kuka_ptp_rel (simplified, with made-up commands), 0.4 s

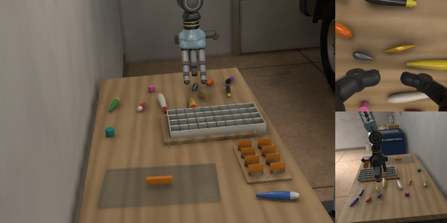R joints 61 60 13 110 -42 15 -76, 429 -444 93, 0 2 -100, 46 89 2, 31, tips 0 -29 158, 30 119 162, 0 25 160, -30 124 157. Torso joints 803. Camera 1319 1209 723, -39 -84 -38, -89 45 -7

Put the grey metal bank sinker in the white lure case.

PTP_REL {A1 1.89, A2 -1.89, A3 -0.40, A4 -0.45, A5 3.51, A6 1.52, A7 3.48}
GRIP(52.8)
SET_thumb({thumb_x 0.0, thumb_y -11.7, thumb_z 6.7})
SET_index({index_x 0.0, index_y 0.9, index_z -1.3})
SET_middle({middle_x 0.0, middle_y 14.6, middle_z 6.9})
SET_ring({ring_x 0.0, ring_y 1.7, ring_z -1.8})
